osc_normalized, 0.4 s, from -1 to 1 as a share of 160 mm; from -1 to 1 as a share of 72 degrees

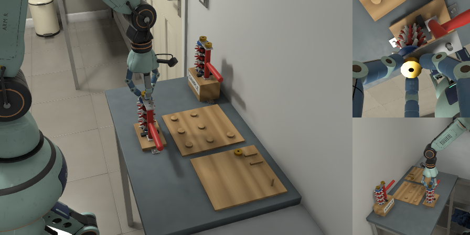R 346 69 158, 1 1 -100, -85 -53 -1, 24, tips 0 -19 147, 17 10 146, -17 11 146. Base. Camera 172 -846 771, 23 76 -61, 96 -29 0

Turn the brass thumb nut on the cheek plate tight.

[0.001, -0.003, -0.010, -0.006, -0.002, 0.517, 0.58, 0.000, -0.019, 0.001, 0.000, 0.000, 0.000, -0.008, -0.002, 0.002, 0.000, 0.000, 0.000]
